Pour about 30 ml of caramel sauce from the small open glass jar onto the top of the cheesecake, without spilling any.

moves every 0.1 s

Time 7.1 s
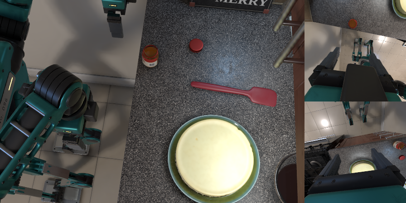C569 R459682310500600500510500599094e417642252 L476682382500600500490500401094e426649431

hold
R501502502501501500500
R503504505502503500500
R508508511504506500500
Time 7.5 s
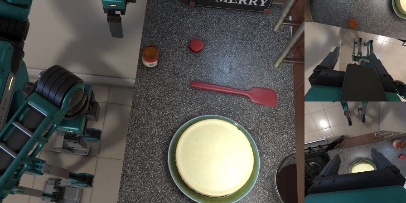C569 R460683312500600502513498599094e417643252 L476682382500600500490500401094e426649431

R513514518508510500500
R517520525511515500500
R521526532514519501500e513506506
R525529537517522502500e516508507
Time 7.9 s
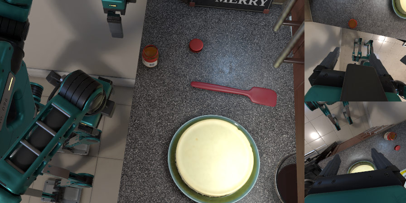C569 R468693324501598520537481591094e422645254 L476682382500600500490500401094e426649431

R527531539519524504500e519511505
R527533540520526506500e521514505
R526534540522526508500e522516504
R525534539523525511500
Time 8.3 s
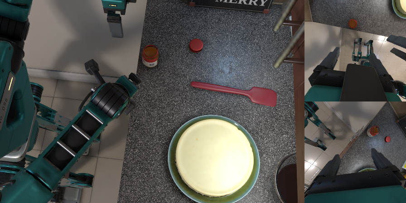C569 R479708342504588548571464561094e431651257 L476682382500600500490500401094e426649431

R524533538523525513500
R523533536523524515500
R522532534524523516500
R520530531524521518500
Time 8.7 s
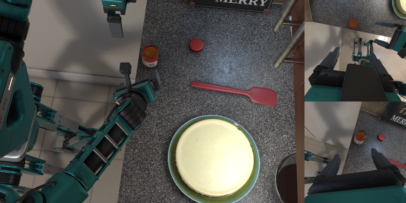C569 R489722358506568573594471519094e444664258 L476682382500600500490500401094e426649431

R517529528523518519500
R515525523520515518500
R511520518517512515500
R507514512513508511500
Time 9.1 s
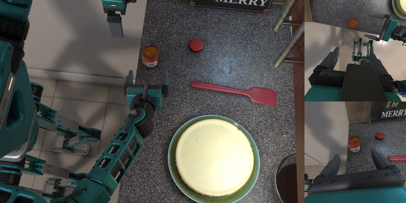C569 R494732367508547588600495494094e453684258 L476682382500600500490500401094e426649431

R504509507508505507500
R503504503504502504500
hold
hold
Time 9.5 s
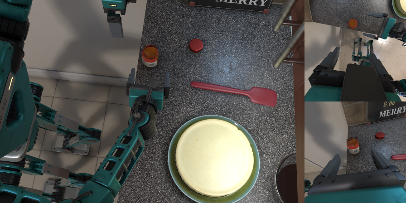C569 R495734368508542590600500491094e455691258 L476682382500600500490500401094e426649431

R500501501
R500503506500501499500
R499506513
R499511525
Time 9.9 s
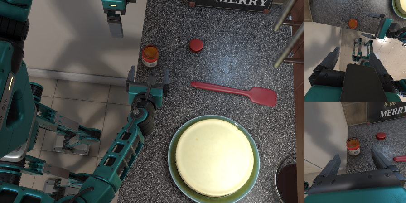C569 R495736373509542590600499490094e455691260 L476682382500600500490500401094e426649431

R501515534500500500484
R502517538
R503516536
R503513528e503511529
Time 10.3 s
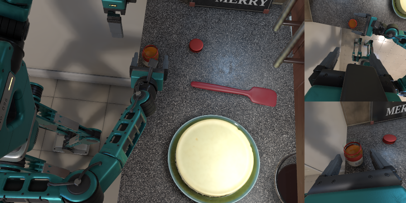C569 R496743388509542590600500491081e458697275 L476682382500600500490500401094e426649431

R502509520500500500460e501507521
R501505510500501500460e500503510
R501502504500501500460e500500505
R501501501500500500460
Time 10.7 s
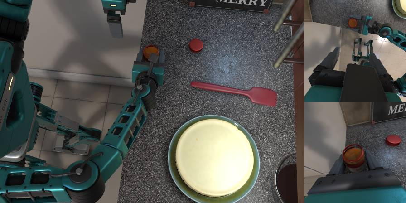C569 R496745393509542590600500490059e458699281 L476682382500600500490500401094e426649431

R500500500500500500490
R500500500500500500490
R500500500500500500490
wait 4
R500496500
R501491499501499500500
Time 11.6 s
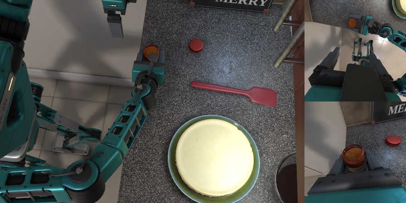C569 R496744393509542590600500490058e458699281 L476682382500600500490500401094e426649431

R502481497
R504473493500501500500
R508466485500502500500
R513464475500503500500
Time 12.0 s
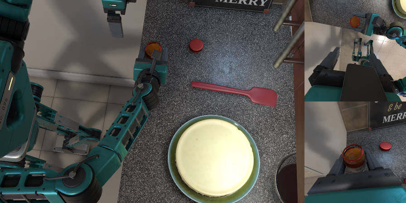C569 R499731388510542590599500489058e458692277 L476682382500600500490500401094e426649431

R518466467499505499500
R521471462499506499500
R523480458498506499500
R525489454497507498500
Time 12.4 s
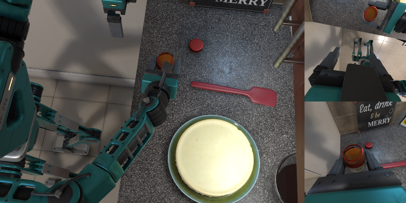C569 R509721370519544588598498480058e454682266 L476682382500600500490500401094e426649431

R526496453496508498500e491487478
R526500452495508498500
R526501452495508497500
R526502451494508497500
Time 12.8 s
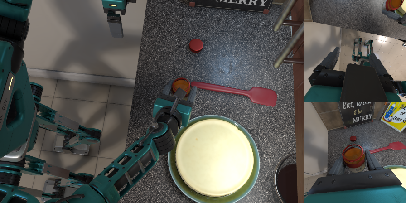C569 R520721349531549581594492468058e451678257 L476682382500600500490500401094e426649431

R527503451493508497500
R526503452491507497500
R525503452489506497500
R526503451487506496500
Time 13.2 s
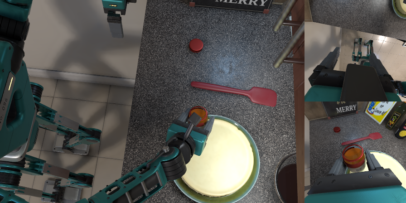C569 R532722327542559569590482461058e448676252 L476682382500600500490500401094e426649431

R524504453485506496500
R522504456484505495500
R521503459483503495500e501499503
R520503460483503496500e503505502
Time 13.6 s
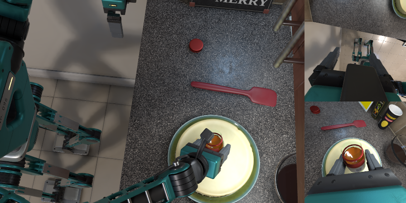C569 R542724308550570551586466462059e447674253 L476682382500600500490500401094e426649431

R517503464485503497500e503505502
R514503471487503497500e504507501
R510501480491502498500e503506501
R506501487495501499500e502504500
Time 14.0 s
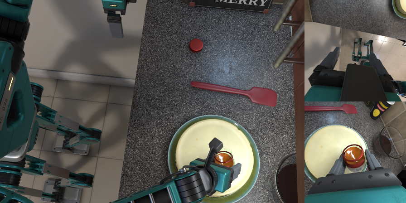C569 R548726297554576536583457465058e449677253 L476682382500600500490500401094e426649431

R503500495e501502500
R501499499499500500500
hold
R499499500
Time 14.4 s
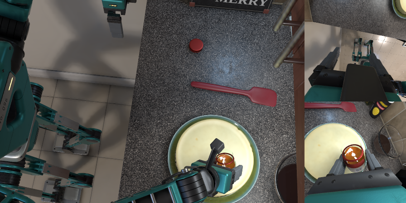C569 R549726296554576535583456466058e449677253 L476682382500600500490500401094e426649431

hold
hold
R500500499496501499500e500499501
R500501497491501498500
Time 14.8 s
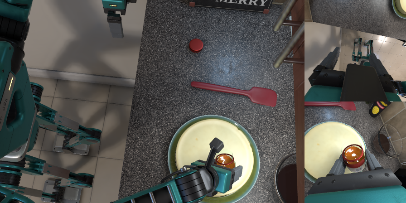C569 R549726295555577532583454467058e449677253 L476682382500600500490500401094e426649431

R500501497488501497500e500495505
R501502497486500497500
R500503497484500497500e501496508
R500502496484500497500
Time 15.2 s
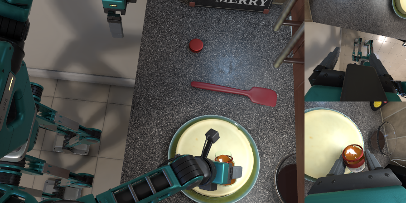C569 R549727294559579514580444478058e449675257 L476682382500600500490500401094e426649431

R501501497484500497500e502496511
R501501497484500497500e502498510
R500503498485500497500e502499509
R500502497485500497500e502500509
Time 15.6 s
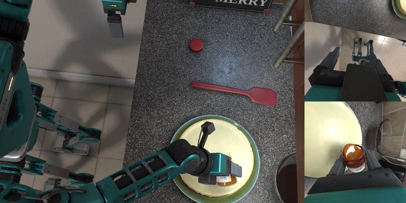C569 R549728293563577495577437493058e450674261 L476682382500600500490500401094e426649431

R500501499488500497500
R499501500493500498500e502500505
R500500500497500499500
R500500500499500500500
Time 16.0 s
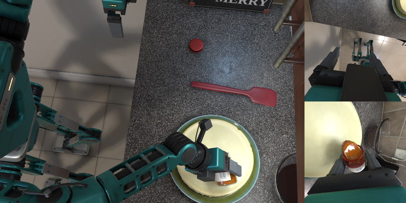C569 R549729292565575488575434499058e450674263 L476682382500600500490500401094e426649431

hold
hold
R499499500
hold
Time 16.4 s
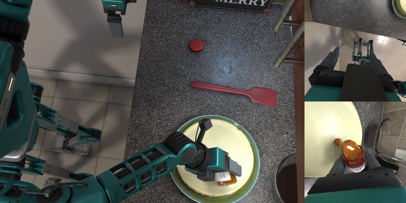C569 R549729292565575488575434499058e451674263 L476682382500600500490500401094e426649431

hold
hold
hold
hold
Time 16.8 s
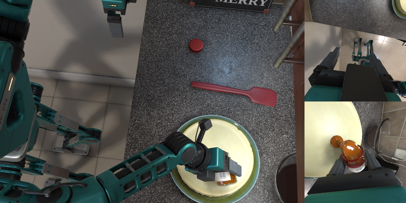C569 R549729292565575488575434499058e450674263 L476682382500600500490500401094e426649431

hold
hold
hold
hold
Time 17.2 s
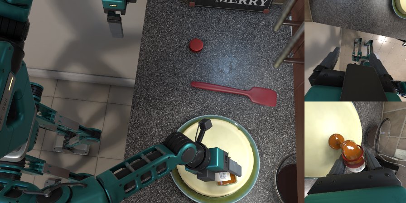C569 R549729292565575488575434499058e450674263 L476682382500600500490500401094e426649431

hold
hold
hold
hold
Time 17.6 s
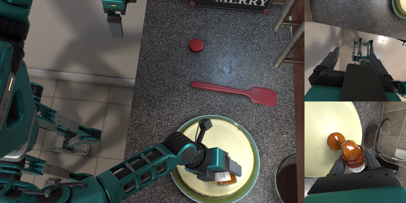C569 R549729292565575488575434499058e450674263 L476682382500600500490500401094e426649431

hold
hold
R500500500497500500500
R500500500495500500500e503504503
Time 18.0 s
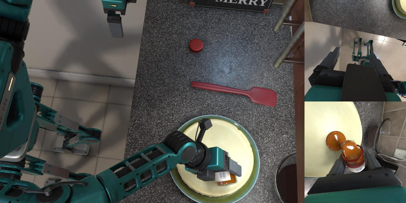C569 R549729292565575485575434501058e451674264 L476682382500600500490500401094e426649431

R500500500495500500500e503505502
R500499499496501499500e502504501
R500499500497500499500
hold
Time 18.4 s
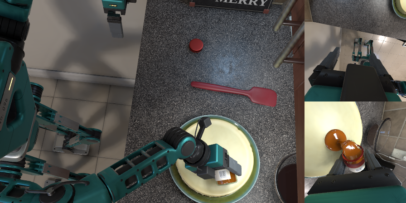C569 R549729292566573481575434505058e451676265 L476682382500600500490500401094e426649431

hold
hold
hold
hold
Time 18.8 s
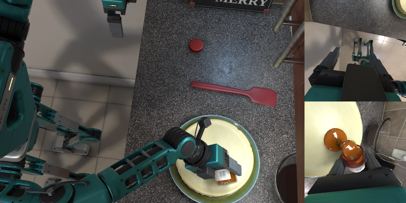C569 R549729292566573481575434505058e451676265 L476682382500600500490500401094e426649431

hold
hold
hold
hold
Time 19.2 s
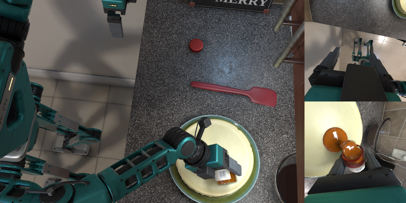C569 R549729292566573481575434505058e451676265 L476682382500600500490500401094e426649431

hold
hold
hold
hold
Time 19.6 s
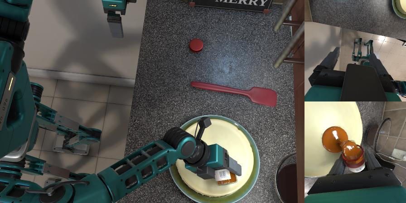C569 R549729292566573481575434505058e451676265 L476682382500600500490500401094e426649431

R500499501505500501500
R500498501511500502500
R500497501515500502500
R499497502516500503500
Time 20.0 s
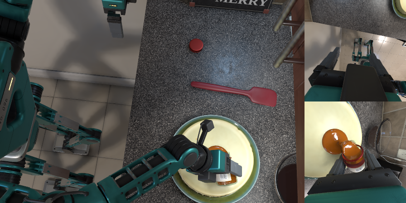C569 R549728293563577494577437493058e451677260 L476682382500600500490500401094e426649431

R499497503517500503500
R499497503518500503500
R499496502518500503500
R499496503518500504500
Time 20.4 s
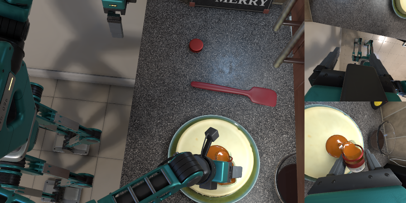C569 R549727294559579516580445477058e450681254 L476682382500600500490500401094e426649431

R499496505517500504500
R499496505516500503500
R500496504513500502500
R500497502509500501500
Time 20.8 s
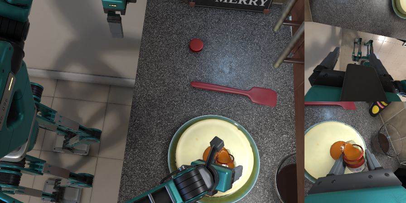C569 R549726296555577533583455466058e451686250 L476682382500600500490500401094e426649431

hold
R499499501501500500500
hold
hold
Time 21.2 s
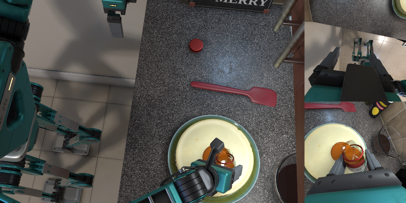C569 R549725296555576535583456465058e450687249 L476682382500600500490500401094e426649431

hold
R500499502503500500500
R499499504506499501500
R498499508511499502500
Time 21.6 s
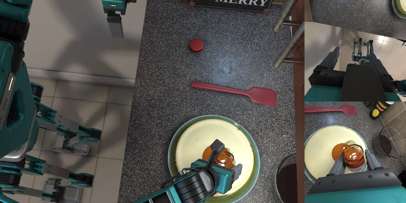C569 R548725297554574540584460463058e450688248 L476682382500600500490500401094e426649431

R497497512515500503500
R497497514517500503500
R497497515518500503500
R496497515519500504500
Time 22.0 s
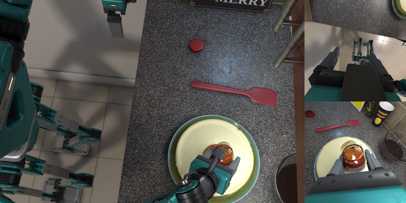C569 R547724304550564558585475454058e451693246 L476682382500600500490500401094e426649431

R495496517519499504500
R492495522518499503500
R488495528517498503500
R481495538513495503500e500507499
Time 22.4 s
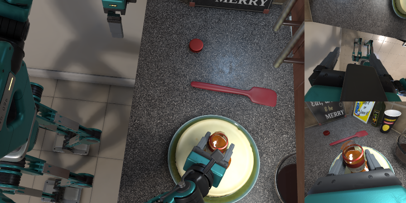C569 R543722314545549575587493452058e451700244 L476682382500600500490500401094e426649431

R475496546508493502500
R471497550504493501500
R470498550502492501500
R471497549502492500500
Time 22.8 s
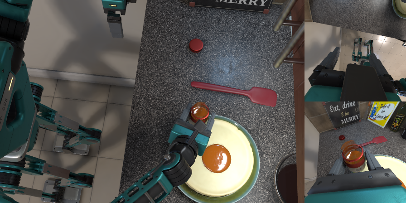C569 R530721336535545582593497462058e452700246 L476682382500600500490500401094e426649431

R471497549502492500500
R471497549501492501500
R471497549501492501500
R471497549501493500500
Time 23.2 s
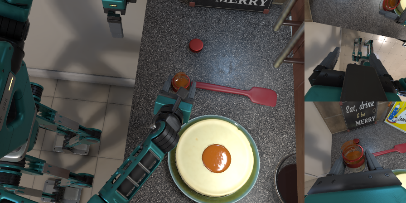C569 R517720358525544586596499473058e454699254 L476682382500600500490500401094e426649431

R471499548501493500500
R471503548502492501500e506498525
R472510546502493501500e507501528
R475520543501494500500e506511527
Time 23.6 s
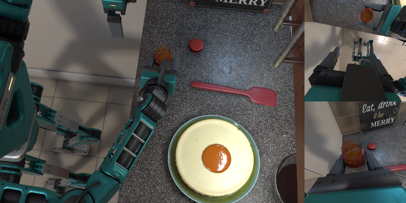C569 R504723379515542589599500484058e457698265 L476682382500600500490500401094e426649431

R478529539500494500500e505517528
R483533532500495500500
R486533524500497500500
R491529514500498500500
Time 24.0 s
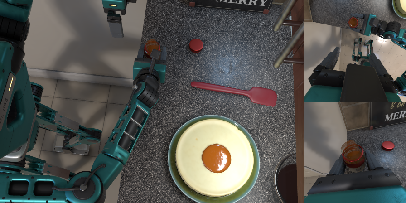C569 R497738392509542590600500490058e459706276 L476682382500600500490500401094e426649431

R496524506
R499517501
R499511500
R499505500
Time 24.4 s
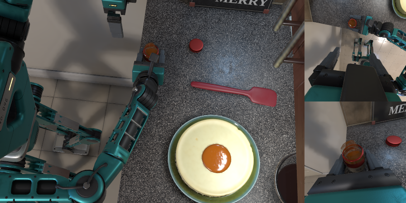C569 R496744393508542590600500491058e458712278 L476682382500600500490500401094e426649431

R500501500
hold
hold
R500501500500500500517
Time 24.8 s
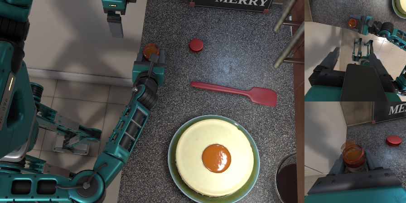C569 R496745393508542590600500491058e458712278 L476682382500600500490500401094e426649431

hold
hold
hold
hold
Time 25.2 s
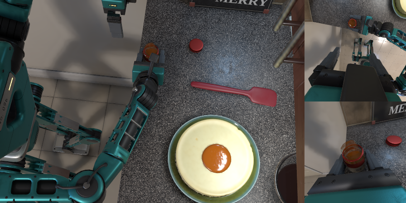C569 R496745393508542590600500491059e458712278 L476682382500600500490500401094e426649431

hold
hold
hold
R500498497500500500518
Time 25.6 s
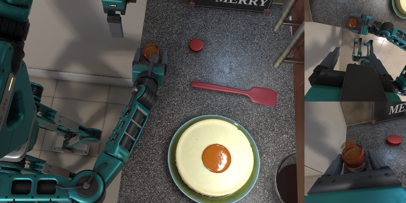C569 R496745392508542590600500491079e458712278 L476682382500600500490500401094e426649431

R499496493
R499492484
R498487473
R497481466
